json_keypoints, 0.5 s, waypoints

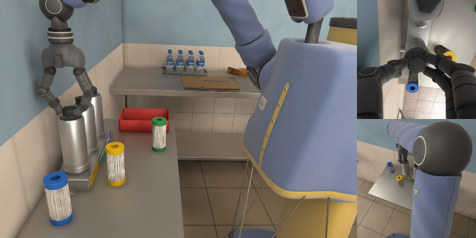R 788 78 240, 0 0 -100, -100 -2 0, 29, tips 0 -28 176, 15 24 177, -15 24 177. Base. Camera 583 807 511, -13 -91 -39, -99 12 5
{"arm": {"points": [788.3, 79.0, 360.1, 812.9, 78.9, 240.1, 763.4, 78.0, 240.2], "thumb": [0.0, -27.8, 175.6], "index": [15.2, 24.4, 176.6], "middle": [-15.2, 23.9, 177.0]}, "base": [0.0, 0.0, 0.000]}

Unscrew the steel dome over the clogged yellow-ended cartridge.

{"arm": {"points": [783.7, 79.7, 361.1, 801.4, 91.9, 241.7, 774.9, 67.5, 240.7], "thumb": [0.0, -24.5, 174.6], "index": [15.2, 22.8, 176.2], "middle": [-15.2, 22.3, 176.6]}, "base": [-0.1, 0.1, 0.000]}
